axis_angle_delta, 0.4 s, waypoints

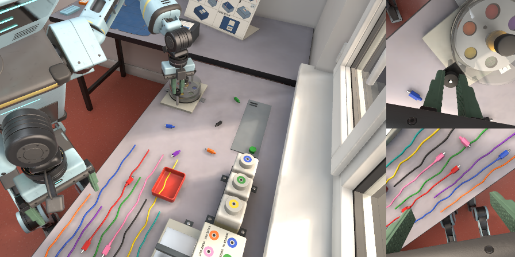R 499 9 199, 0 0 -100, 0 -100 0, 110. L 248 526 90, 0 0 -100, 39 92 0, 18. Base. Camera 858 3 732, -48 49 -73, 67 74 6

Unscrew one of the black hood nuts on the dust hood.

right position: 0.0 0.0 0.0
left position: 0.0 0.0 0.0; rotation: 0.00 0.00 -1.00 18.3; gripper: 2.9
base: 0.0 0.0 0.0
